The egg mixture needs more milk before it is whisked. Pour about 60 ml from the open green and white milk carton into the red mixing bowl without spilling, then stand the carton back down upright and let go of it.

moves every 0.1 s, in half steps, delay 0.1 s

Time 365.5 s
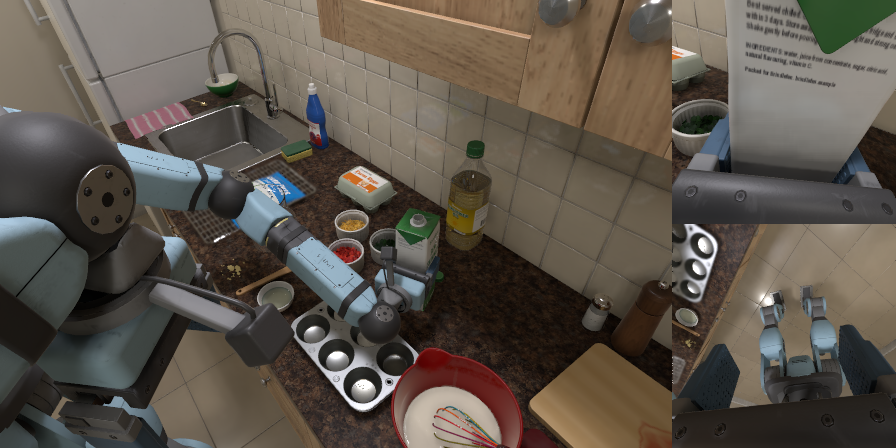C540 R463576291500600500483500401094e430543197 L529663404552500585585500448067e433629426

hold
hold
hold
L499500497498500499527
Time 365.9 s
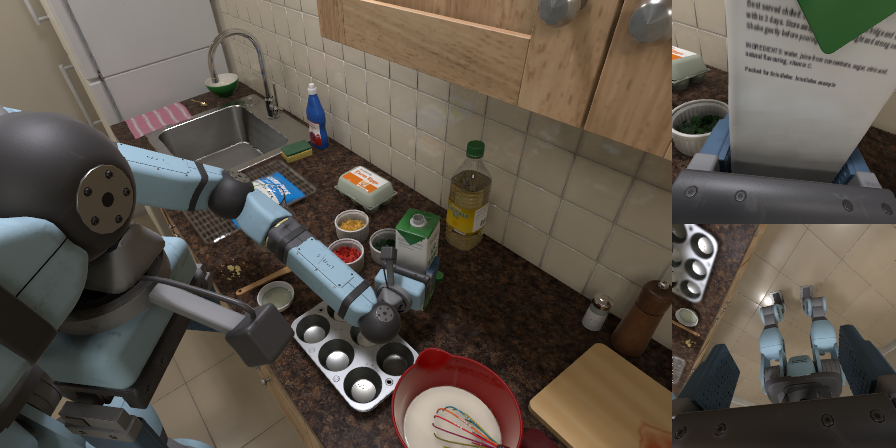C540 R463576291500600500483500401094e429543197 L529663404552500585585500448067e433629426

L497500497
L496500494500500500500
L495500492
L491496484
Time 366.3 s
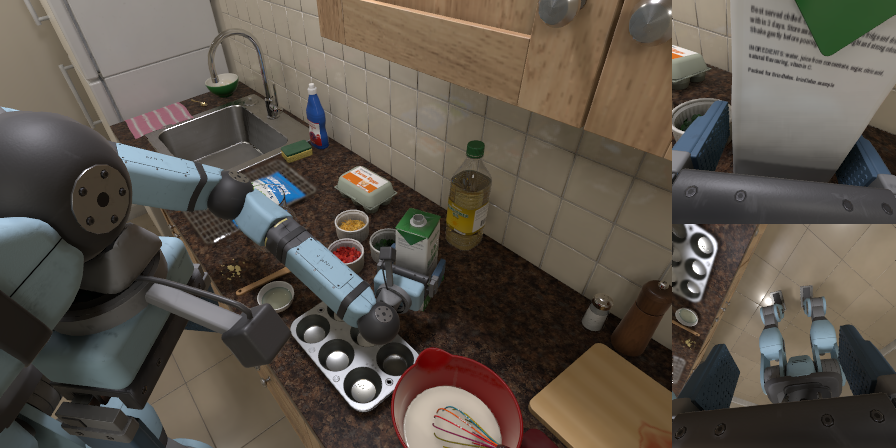C540 R462576291500600500483500401094e429543197 L528663403552500585585500448094e433629425

L485488477
L478478466
L470472453500502500500
L460466441497508503500
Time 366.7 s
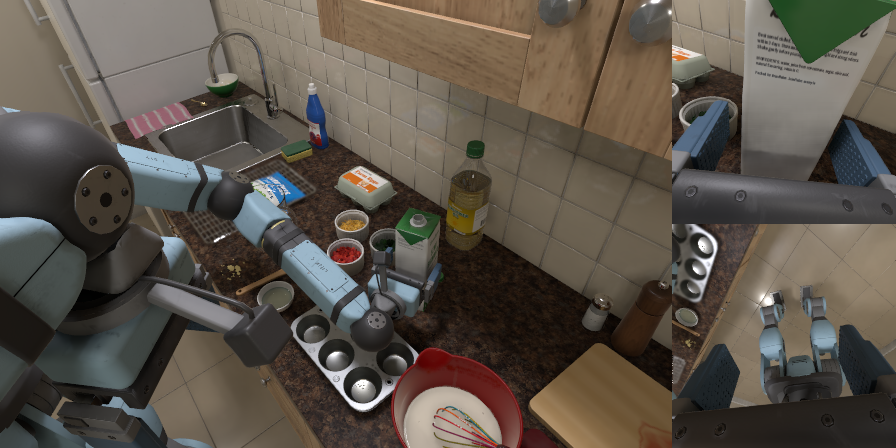C540 R462576291500600500483500401094e430543197 L524659396553500585585500447094e433629425

L451462435493514506500
L448464438491522507500
L450470445488526509500
L461476460488524509500e489488530
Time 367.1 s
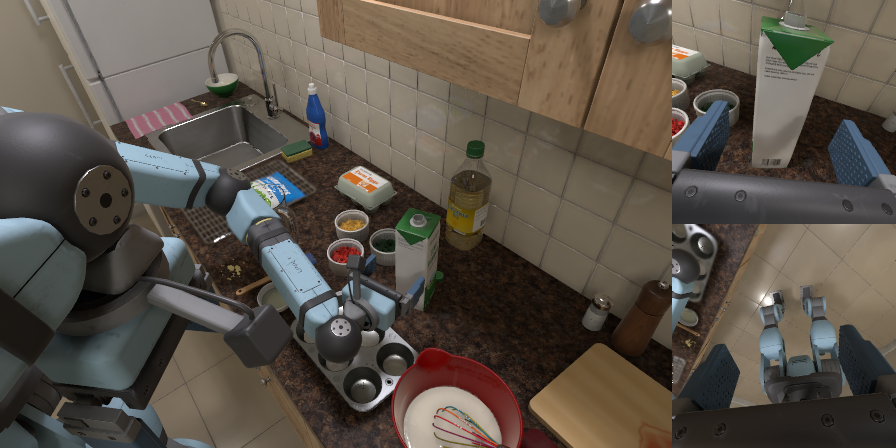C540 R462576291500600500483500401094e430543197 L513651382565509576576500435094e430629431

L474484473492518505500
L486492486497510503500
hold
hold
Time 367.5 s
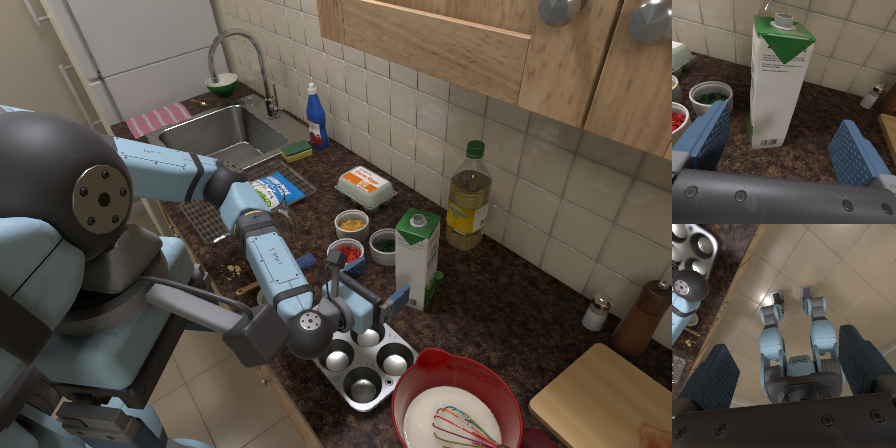C540 R462576291500600500483500401094e430543197 L509649378571514569570500428094e429627434

hold
hold
hold
L502500501
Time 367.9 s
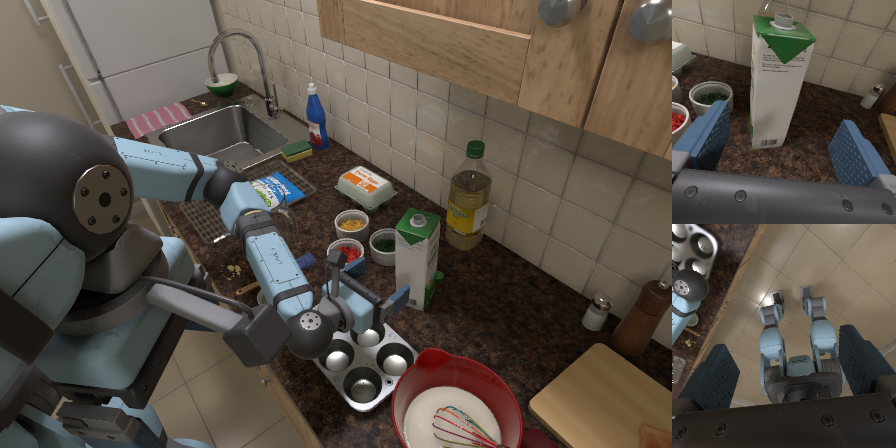C540 R462576291500600500483500401094e430542197 L509649379571514569570500428094e429627434

hold
L502502501
hold
L500500500
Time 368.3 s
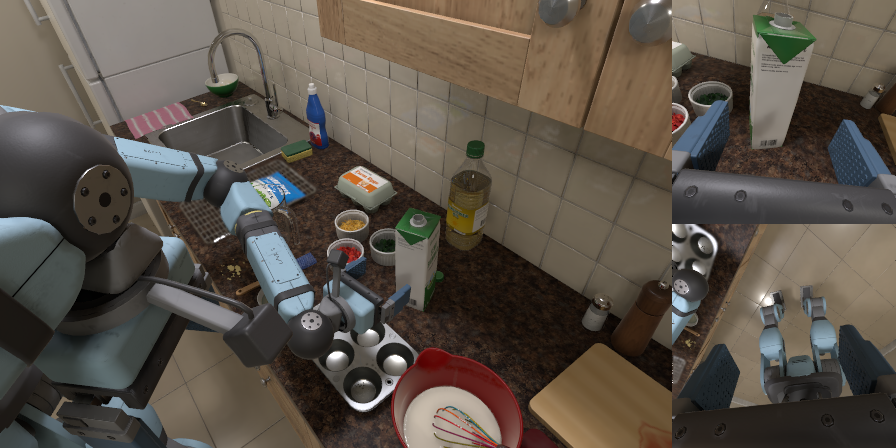C540 R462576291500600500483500401094e430542197 L509649379571514569570500429094e429627434

hold
hold
hold
hold
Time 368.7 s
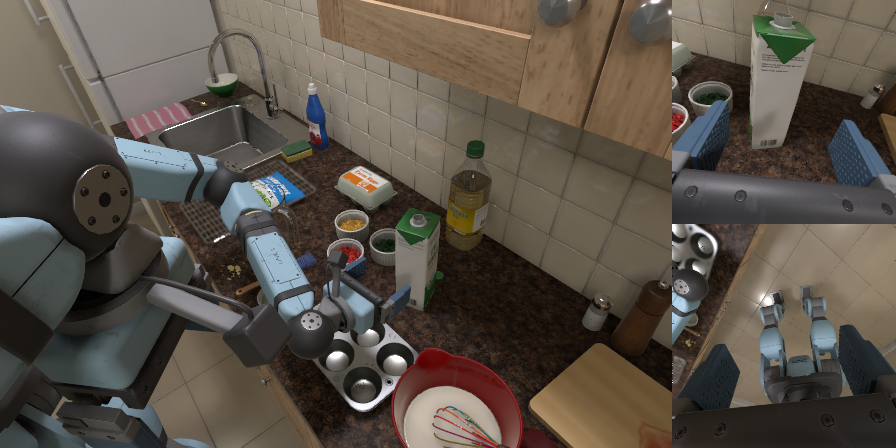C540 R462576291500600500483500401094e430542197 L509649379571514569570500428094e429627434

hold
hold
hold
hold
